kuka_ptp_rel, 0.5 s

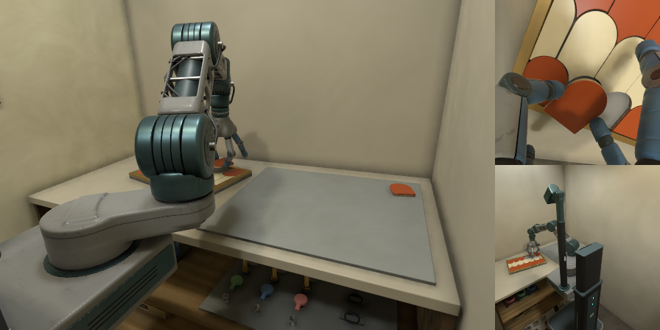R joints 49 -69 42 75 -8 58 -34, 622 73 61, 4 9 -99, 48 87 10, 51, tips 0 -34 157, 98 0 155, 0 36 157, -102 0 154. Torso joints 586. Base. Camera -218 -453 379, 84 43 -33, 43 -90 -5

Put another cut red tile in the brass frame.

PTP_REL {A1 -8.72, A2 5.65, A3 5.98, A4 -7.90, A5 -2.65, A6 2.54, A7 -8.56}
GRIP(36.7)
